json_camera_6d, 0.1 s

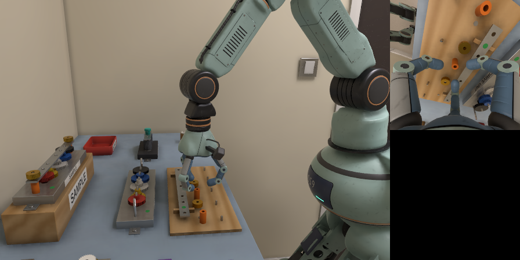R 6 140 733, -1 96 27, -100 -1 -1, 47, tips 0 -32 133, 27 15 132, -27 16 133. Base. Camera 1236, 1 -96 -28
{"arm": {"position": [0.006, 0.140, 0.733], "rotation": [0.010, 0.274, -0.962, -1.000, -0.008, -0.012], "gripper": 0.047, "thumb": [0.000, -0.032, 0.133], "index": [0.027, 0.015, 0.132], "middle": [-0.027, 0.016, 0.133]}, "base": [0.000, 0.000, 0.000]}

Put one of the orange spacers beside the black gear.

{"arm": {"position": [0.005, 0.140, 0.733], "rotation": [0.009, 0.274, -0.962, -1.000, -0.010, -0.013], "gripper": 0.044, "thumb": [0.000, -0.029, 0.133], "index": [0.025, 0.014, 0.132], "middle": [-0.024, 0.014, 0.132]}, "base": [0.000, 0.000, 0.000]}
